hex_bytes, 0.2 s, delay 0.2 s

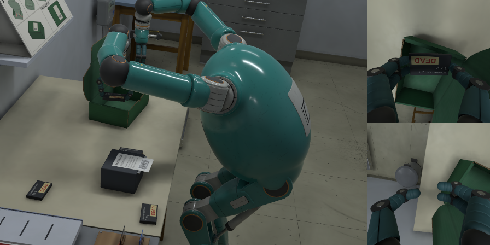R -96 835 2095, -2 100 0, 15 0 -99, 30, tips 0 -24 130, 12 23 131, -12 23 131. L -161 861 1810, 0 100 -1, -100 0 2, 76, tips 0 49 145, 12 -44 144, -12 -44 144. Base. Camera 972, 5 46 88, 99 -11 0

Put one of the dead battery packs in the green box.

800800800800800800C3380080080080080080080080080079E8559FA7FA811841833800800800800800800800800800800800800
